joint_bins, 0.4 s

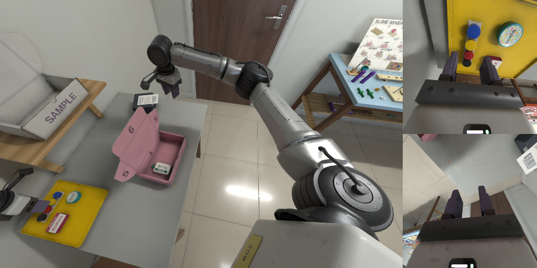R joints 83 43 -72 78 82 -103 -65, 614 -319 228, -2 -1 -100, 99 14 -2, 35. L joints 78 28 -85 43 83 -82 -44, 695 331 69, -1 0 -100, -86 -51 1, 47. Torso joints 305. Base. Camera 205 -51 640, 34 -39 -85, -75 -66 0

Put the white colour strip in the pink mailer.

128 128 128 128 128 128 128 94 119 123 129 118 126 136 122 126 128 128 128 128
